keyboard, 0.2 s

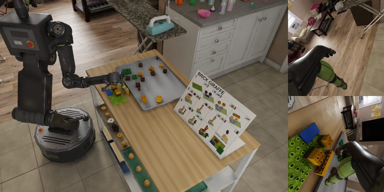R -138 1012 1186, 51 82 26, -46 1 89, 72, tips 15 -12 123, 16 105 124, 6 44 75, -10 41 66, -22 39 59. L -898 735 1792, 0 100 0, -20 0 -98, 96, tips 15 12 123, 21 -106 124, 4 -106 125, -13 -107 122, -28 -104 102. Base. Camera 1070, 0 69 73, 100 0 0

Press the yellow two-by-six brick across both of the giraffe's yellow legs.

R> f4 s1 x1
